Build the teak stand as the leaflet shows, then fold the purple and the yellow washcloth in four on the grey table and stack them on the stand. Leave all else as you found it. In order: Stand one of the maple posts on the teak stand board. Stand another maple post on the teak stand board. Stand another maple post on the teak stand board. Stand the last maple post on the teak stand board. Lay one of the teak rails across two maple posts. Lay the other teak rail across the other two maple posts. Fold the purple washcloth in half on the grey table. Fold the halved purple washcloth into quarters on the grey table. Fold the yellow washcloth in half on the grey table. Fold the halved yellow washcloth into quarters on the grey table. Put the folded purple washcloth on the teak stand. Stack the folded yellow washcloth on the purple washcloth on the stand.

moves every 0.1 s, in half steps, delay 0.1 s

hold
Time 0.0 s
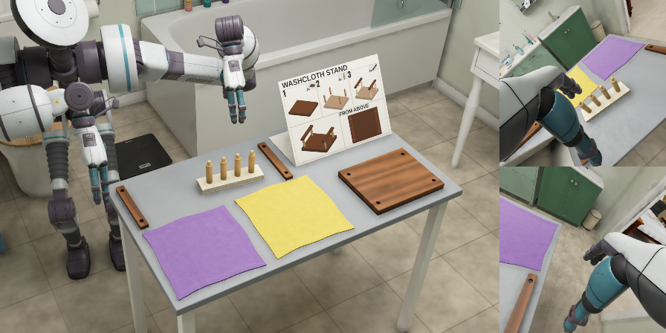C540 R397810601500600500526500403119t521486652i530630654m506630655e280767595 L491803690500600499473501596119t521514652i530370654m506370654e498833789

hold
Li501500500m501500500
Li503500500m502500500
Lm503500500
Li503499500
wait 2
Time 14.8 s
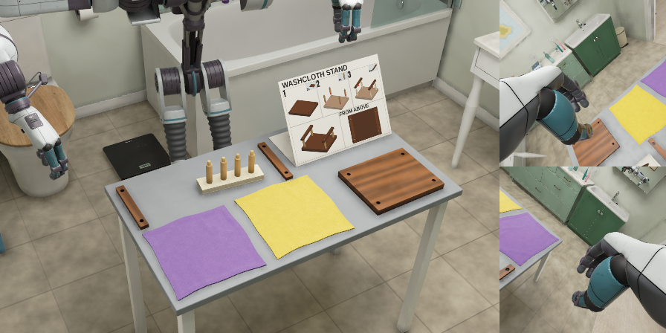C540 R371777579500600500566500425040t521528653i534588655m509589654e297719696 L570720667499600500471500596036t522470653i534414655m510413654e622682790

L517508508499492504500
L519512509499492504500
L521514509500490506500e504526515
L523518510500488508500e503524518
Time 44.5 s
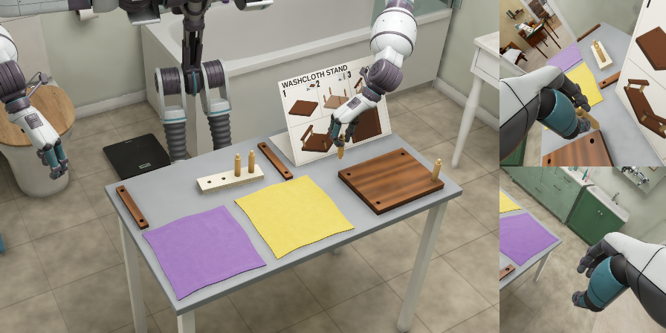C540 R371777579500600500566500425040t521528653i534588655m509589654e297719696 L584820671499600500585500552010t521458653i534427655m509428654e630725782

L602510535499462498500
L605512536499464498500
L607512536499466498500
L609510535499468498500
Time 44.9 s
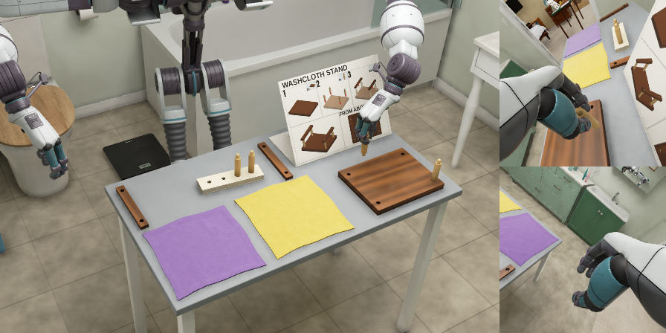C540 R371777579500600500566500425040t521528653i534588655m509589654e297719696 L605822678499600500568500574010t522458653i534427655m509428654e627726798

L607510536500470500500
L605512536500476500500
L602512535501486498500
L594514533501494498500
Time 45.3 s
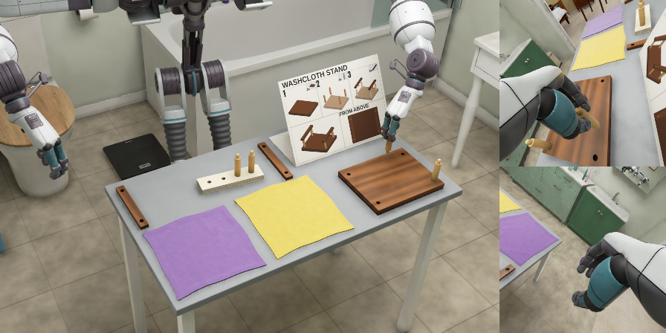C540 R371777579500600500566500425040t521528653i534588655m509589654e297719696 L628825685499600500552501585010t522458653i534427655m509428654e625725807

L570512523499498498500
L545512515
L522508506
hold
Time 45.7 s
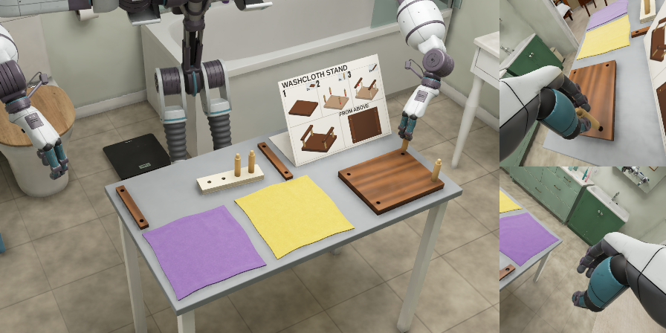C540 R372777579500600500566500425040t521528653i534588655m509589654e297719696 L641827690499600500551501586010t522458653i534427655m509428654e625725807

hold
hold
L498500501
L497504503
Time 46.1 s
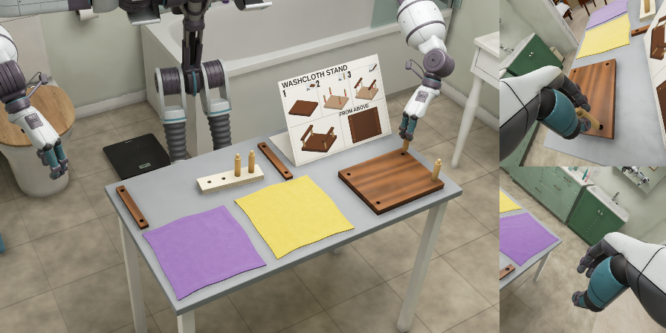C540 R371777579500600500566500425040t521528653i534588655m509589654e297719696 L641828690500600500551500586010t522458653i534427655m509428654e625725807

L497506505
L495506505t501487496i498509497
L497506503
L498506501
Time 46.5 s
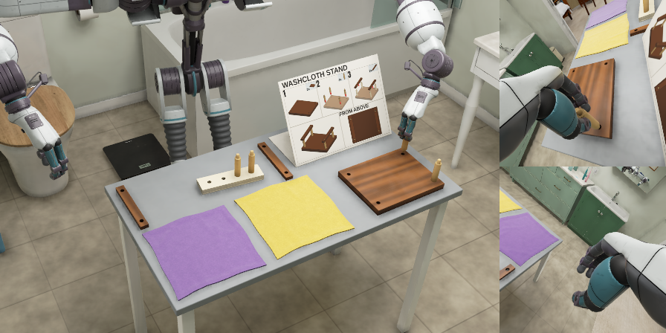C540 R372777579500600500566500425040t521528653i534588655m509589654e297719696 L641829691500600500551500586010t522458653i534427655m509428654e625725807

L499506498
L501506496
L501506496
L499506498
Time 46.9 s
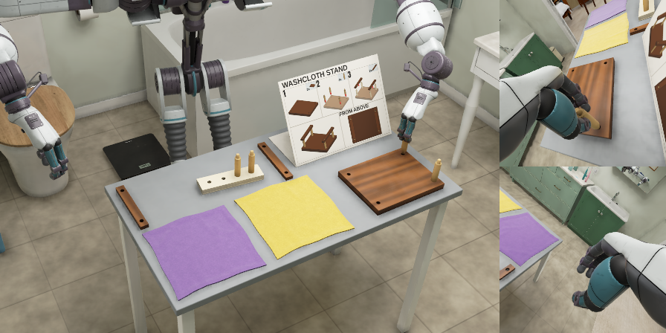C540 R371777579500600500566500425040t521528653i534588655m509589654e297719696 L641830690500600500551500586010t522458653i534427655m509428654e625725807

L500506500
L501506504
L501508504
L501510504
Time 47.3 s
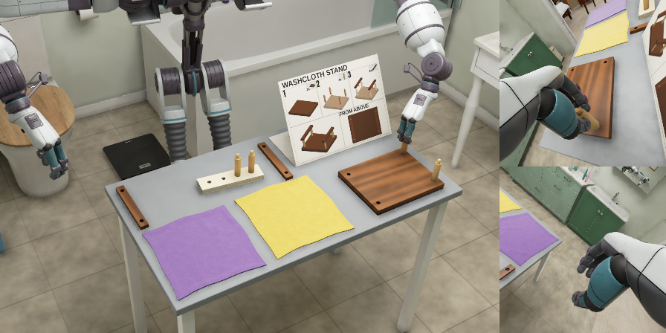C540 R371777579500600500566500425040t521528653i534588655m509589654e297719696 L641831690500600500551500586010t522458653i534427655m509428654e625725806

L503512503
L503512503
L501512504
L501510502
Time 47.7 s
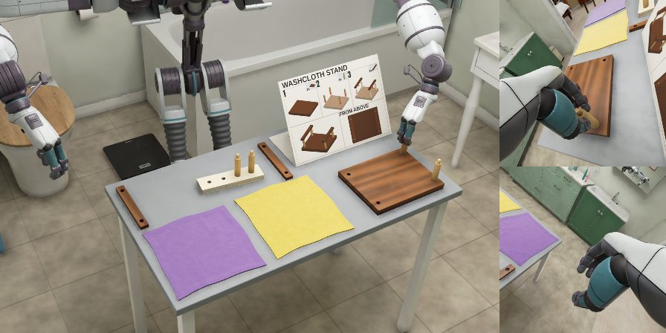C540 R371777579500600500566500425040t521528653i534588655m509589654e297719696 L641834691500600500551500586010t522458653i534427655m509428654e625725805

L501508502
L500500500
hold
hold
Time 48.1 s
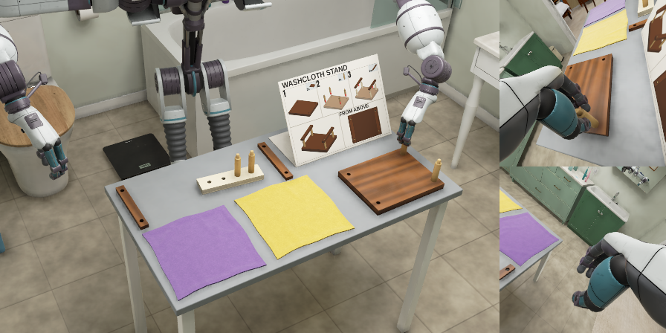C540 R371777579500600500566500425040t521528653i534588655m509589654e297719696 L641834691500600500551500586010t522458653i534427654m509428654e625726805

hold
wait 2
Lt501489497i499508498m500504499
Lt500495499i499503499m500502500
Lt500501500i500499500m500499500
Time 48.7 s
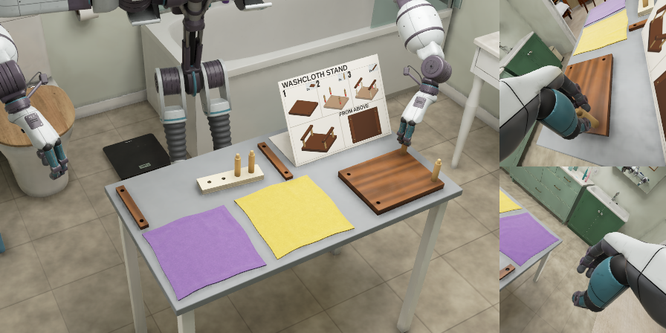C540 R371777579500600500566500425040t521528653i534588655m509589654e297719696 L641834691500600500551500586010t521459653i534427655m509428654e625726805

hold
Li500499500
Lt500500499i500499500m500499500
Lt500502500i500498500m500497500
Lt500506500i500493500m500491500
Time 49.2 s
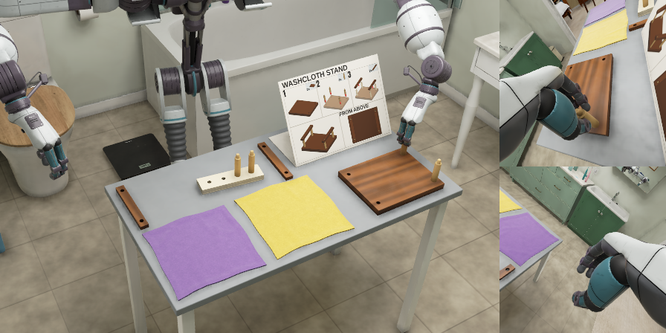C540 R371777579500600500566500425040t521528653i534588655m509589654e297719696 L641834691500600500551500586014t521460653i534425655m509427654e625726805

Lt500510500i499490499m500487500
Li500491500
Lt500505500m500495500
hold
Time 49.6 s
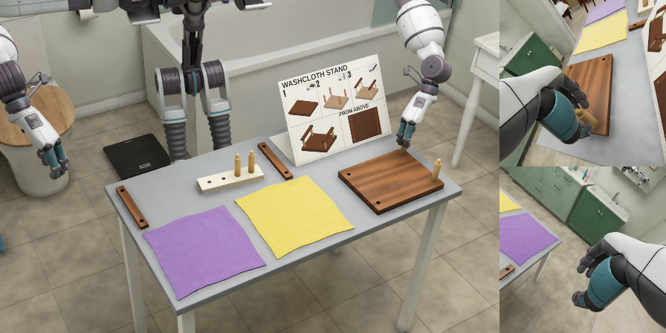C540 R371777579500600500566500425040t521528653i534588655m509589654e297719696 L641834691500600500551500586033t521469653i533416654m509415654e625726805

hold
L500486500
L500470500
L500460500
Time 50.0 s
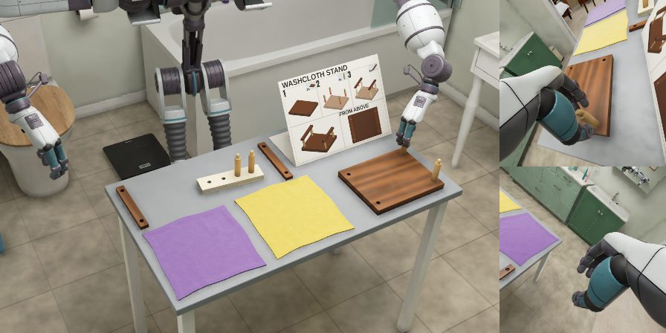C540 R372777579500600500566500425040t521528653i534588655m509589654e297719696 L641832691500600500551500586036t521471653i534414655m509414654e625725805

L498460501
L485468498
L465480495
L435486490501508502500
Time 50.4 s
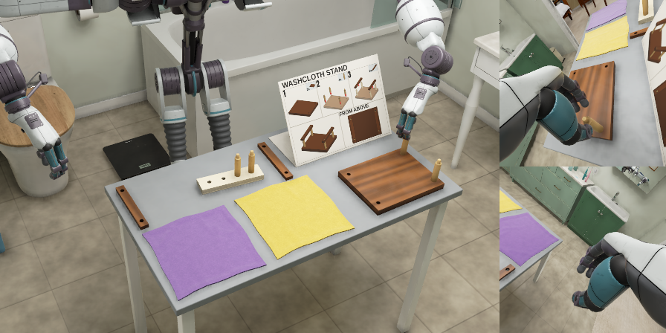C540 R371777579500600500566500425040t521528653i534588655m509589654e297719696 L639825691500600500551500586036t521471653i534414655m509414654e624724809

L410484487501518502500
L396482482500526500500
L392484481500532500500
L392486481501538502500
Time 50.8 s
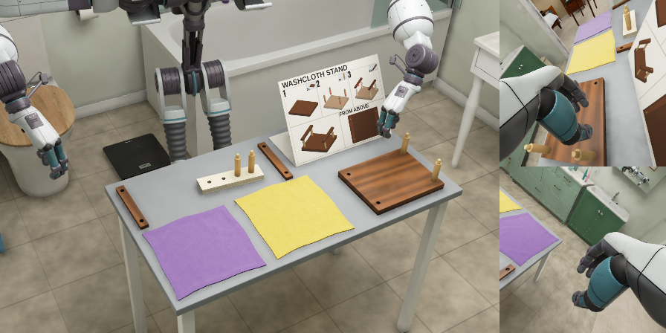C540 R371777579500600500566500425040t521528653i534588655m509589654e298719696 L620822688500600500562500578036t521471653i534414655m509414654e624724810

L396488482501540502500
L402488483501540502500
L407488485501540502500
L412488486501540502500
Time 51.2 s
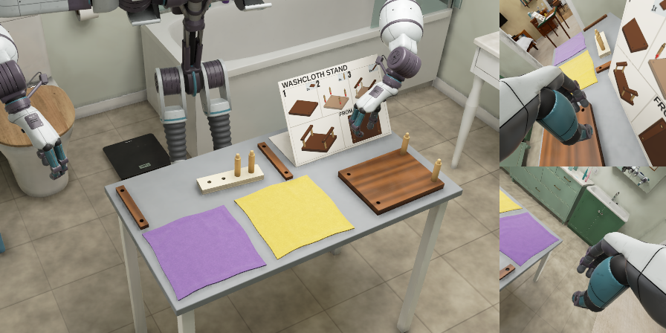C540 R372777579500600500566500425040t521528653i534588655m509589654e297719696 L599819685500600500582500558036t521471653i534414655m509414654e626725803

L415490485501538502500
L417490483501538502500
L417490485501540502500e513502432
L419492484502540501500
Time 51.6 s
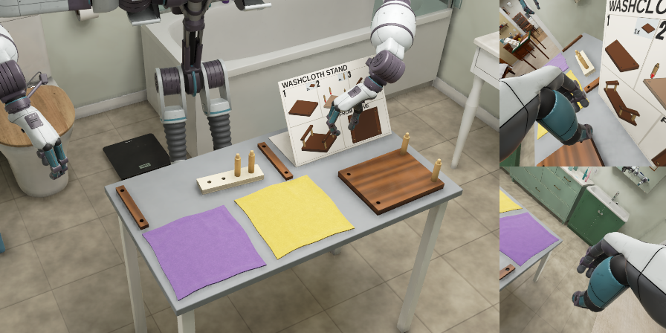C540 R371777579500600500566500425040t521528653i534588655m509589654e298719696 L581817682500600500595500532036t521471653i534414655m509414654e628727793

L418490478500542500500
L417494476500540500500
L423502475501538502500
L421504474501540502500
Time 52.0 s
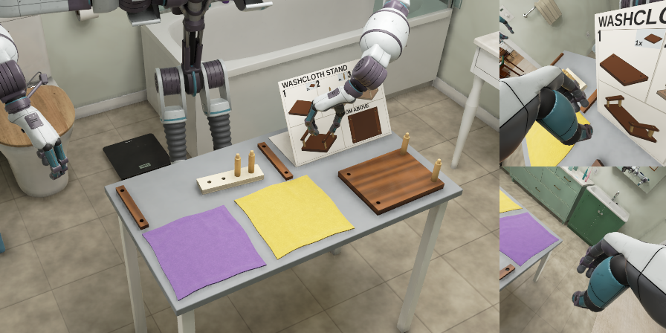C540 R371777579500600500566500425040t521528653i534588655m509589654e298719696 L564815678500600500600500504036t521471653i534414655m509414654e630727777

L421506474500540500500
L419506474500538500500e490508391
L414508473501538502500e485506388
L410506474500540500500e477508384
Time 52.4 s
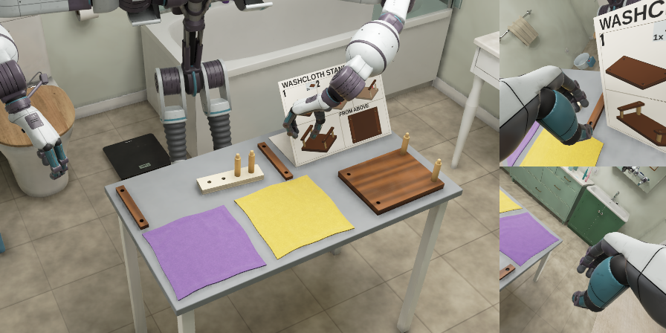C540 R372777579500600500566500425040t521528653i534588655m509589654e298719695 L547817673500600500597500475036t521471653i534414655m509414654e630729755

L406508475500540500500e471514382
L402508474500538500500e463514377
L396508474500538500500e454516374
L391506473500536500500e444516374
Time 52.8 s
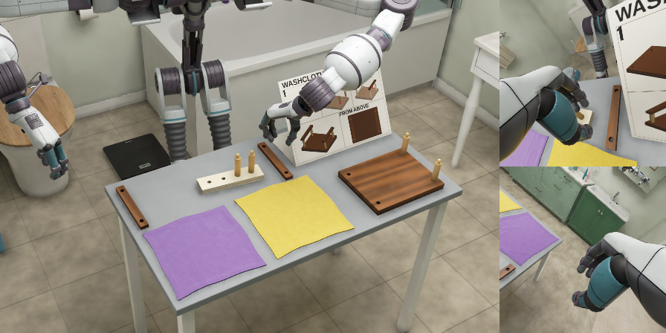C540 R372778579500600500566500425040t521528653i534588655m509589654e298719695 L527818668500600500586500449036t521471653i534414655m509414654e624732730

L389508473501532502500e437516380
L394510474501522502500e436516393
L401512477500512500500e441516410
L423510481e454514436
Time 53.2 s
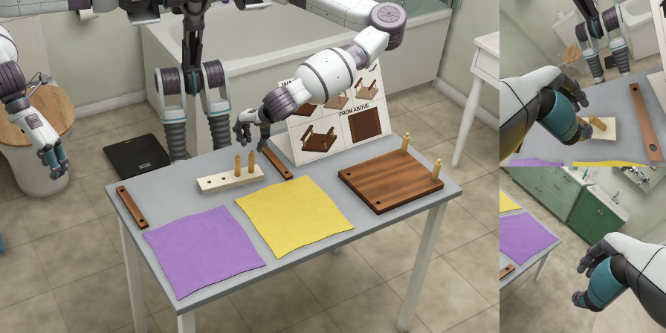C540 R371778579500600500566500425040t521528653i534588655m509589654e298719696 L505820662500600501574501433036t521471653i534414655m509414654e611735705

L447510487e469512461
L474506495
L492502500
hold
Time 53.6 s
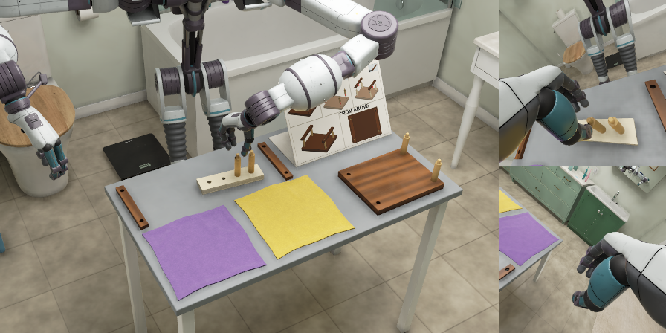C540 R371777579500600500566500425040t521528653i534588655m509589654e297719696 L495822660500600501573500432036t521471653i534414655m509414654e603737695

hold
L500514500t500499500i500502500
L498530501i500501500
L498544501t501494499i499503499m500502499
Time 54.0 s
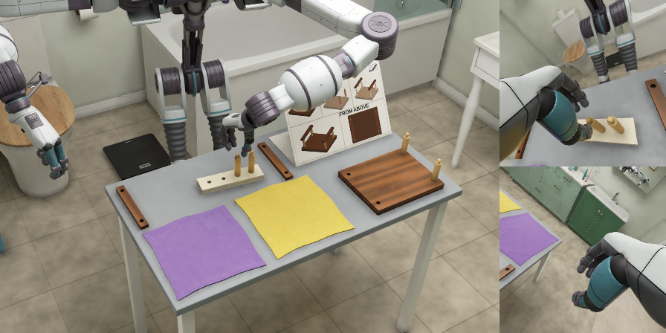C540 R371777579500600500566500425040t521528653i534588655m509589654e298719696 L495824661500600501573500432035t521470653i534415655m509414654e603738695

L499548498t500498500i500501500m500502500e493522496
L500544500t500496500i500503500e493518496
L500532500t500493498i500505499m500503499
L500514500t500502500i500501500m500499500
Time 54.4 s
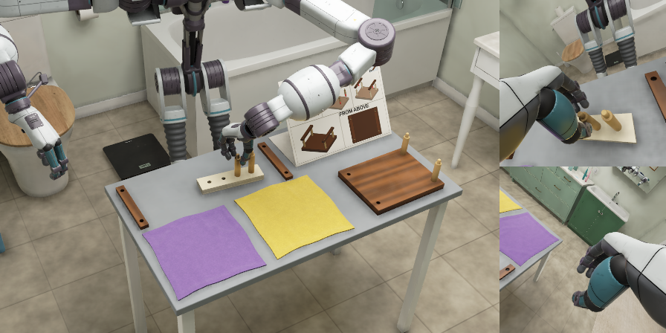C540 R372777579500600500566500425040t521528653i534588655m509589654e298719696 L494833661500600501573501432029t521467653i534417655m509416654e602743694

Lt500503501i500498501m500500501
L500500500i500497501
Lt500501501i500501500
Lt500496500i500506500m500504500
Lt500494500i500506500m500506500
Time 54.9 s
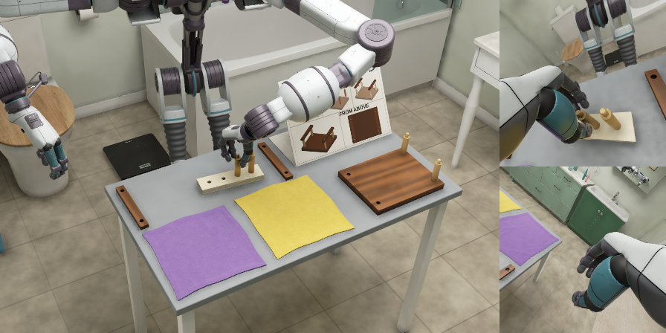C540 R371777579500600500566500425040t521528653i534588655m509589654e297719696 L494834660500600500573500432031t521468653i534417655m509416655e601744694

Lt500494500i500506500
Lt500495500i500506500m500506500
Lt500495500i500506500m500506500
Lt500495500i500506500m500506500
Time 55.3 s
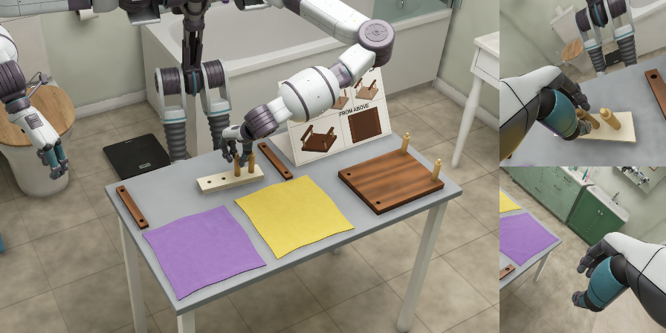C540 R371777579500600500566500425040t521528653i534588655m509589654e297719696 L494834660500600500573500432018t521462653i534425655m509422655e602744694

Lt500500499m500506500
Lt500496499i500503499m500502499
Lt501490497i499504498m500503497
Lt501483496i499505498m500504497
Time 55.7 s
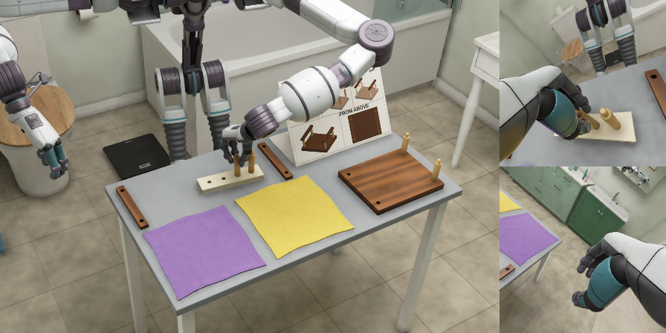C540 R371777579500600500566500425040t521528653i534588655m509589654e297719696 L494834660500600500573500432013t521462653i534429655m509427655e602744694

Li499506498m500506497
Lm499507497
Li498507497m499508497
Lt501487496
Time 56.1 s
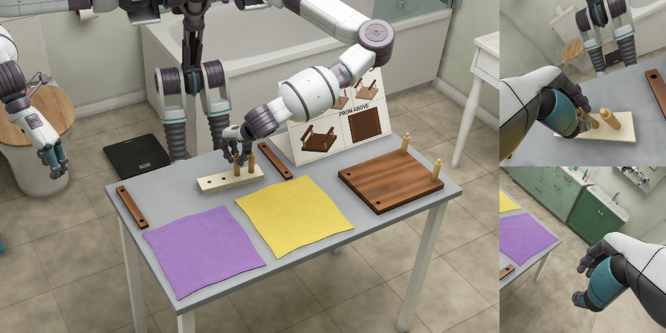C540 R371777579500600500566500425040t521528653i534588655m509589654e297719696 L494834660500600500573500432010t522458653i534429655m509426655e602744694

hold
hold
L500484500
L502464499
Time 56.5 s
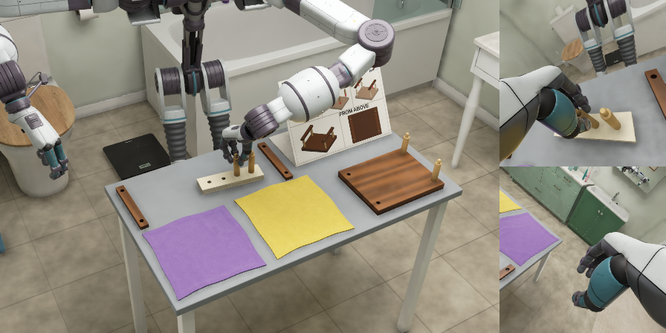C540 R371777579500600500566500425040t521528653i534588655m509589654e297719696 L494834660500600500573500432010t521458653i534429654m508426655e602744694

L507448494
L515442488500498500500e515464509
L538438471500488500500e525460522
L563440456500476500500e538462542
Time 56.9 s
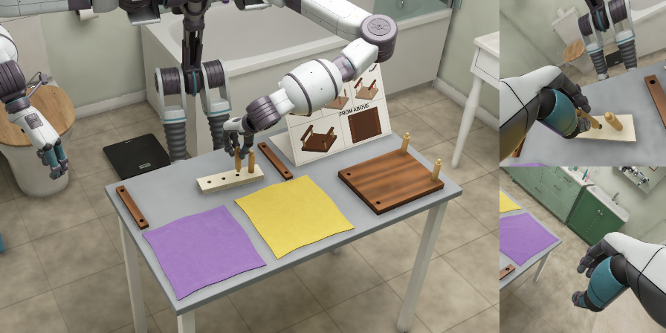C540 R371777579500600500566500425040t521528653i534588655m509589654e297719696 L496825659500600500574500432010t521458653i534429654m508426655e604739695

L588456456500468500500e547472562
L602476465500464500500e551482575
L606490472500460500500e548488578
L601498475500460500500e543492577
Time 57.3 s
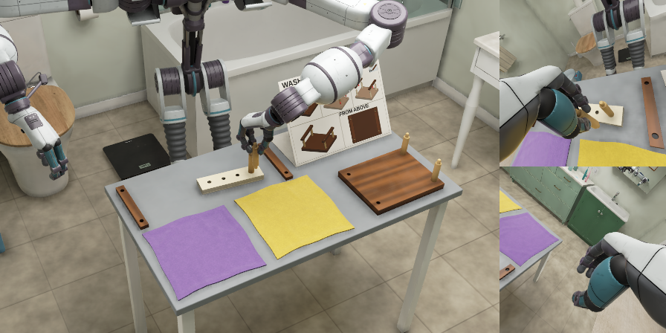C540 R371777579500600500566500425040t521528653i534588655m509589654e297719696 L512815650500600500586500449010t521458653i534429654m508426655e613733707

L594502479500460500500e538494573
L589504478500460500500e533494570
L586506481500460500500e528496565
L586504481499460498500e523496562
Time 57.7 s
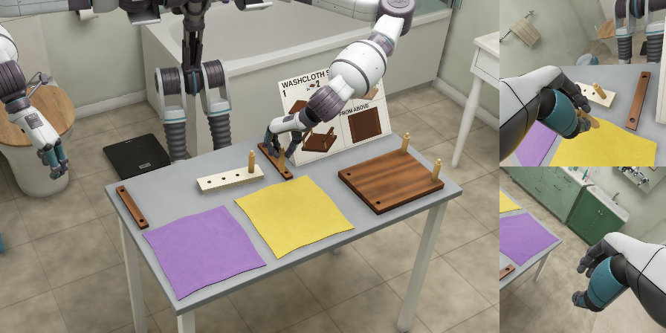C540 R371778579500600500566500425040t521528653i534588655m509589654e297719696 L533816646499600501597501477010t521458653i534429654m508426655e621732723

L586506481499460498500e520496559
L584508482498460499500e519496555
L586510481498460501500e516498554
L586510481500460500500e513500550
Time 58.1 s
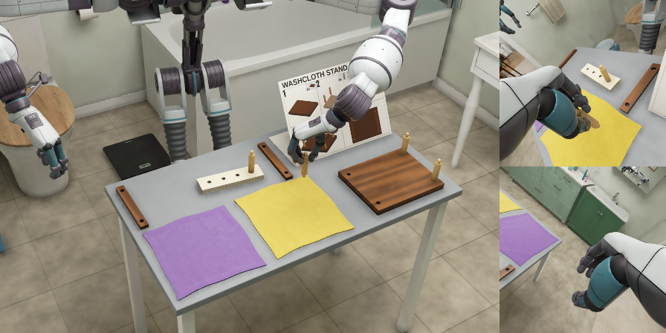C540 R371777579500600500566500425040t521528653i534588655m509589654e297719696 L551817641500600500600500506010t521458653i534429654m508426655e625731735

L589508478499460498500e510496545
L590514480499460498500e511498541
L598514478498460499500e510500537
L603516477500460500500e506502531
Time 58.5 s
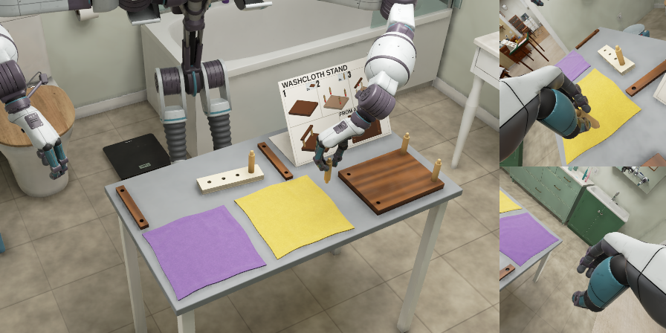C540 R371777579500600500566500425040t521528653i534588655m509589654e297719696 L569819637500600500594500535010t521458653i534429654m508426655e628730744

L609514475499462498500e503500526
L609518475499466498500e502504514
L605524476498476499500e501510502
L597524476498486499500e498512492
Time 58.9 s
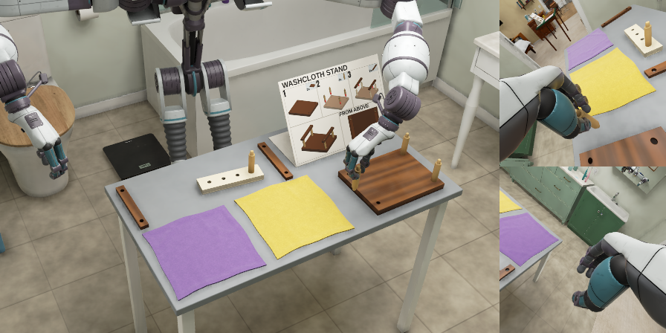C540 R371777579500600500566500425040t521528653i534588655m509589654e297719696 L591822631500600501581500559010t521458653i534429654m508426655e629731749

L573518480
L546516488499498498500
L519512495
hold
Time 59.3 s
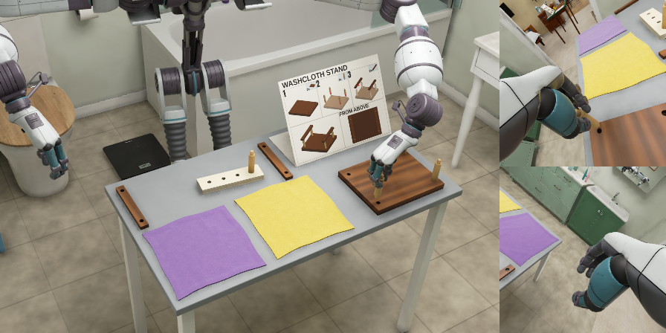C540 R372777579500600500566500425040t521528653i534588655m509589654e298719696 L607827627499600500577501564010t521458653i534429654m508426655e628734747

hold
L500500500
hold
L502504501
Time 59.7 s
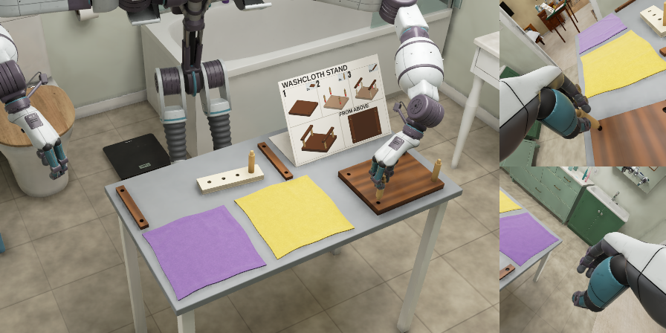C540 R371777579500600500566500425040t521528653i534588655m509589654e297719696 L608827627500600500577500564010t521458653i534429654m508426655e628734747

L503508503
L505510503
L505508503
L502506501
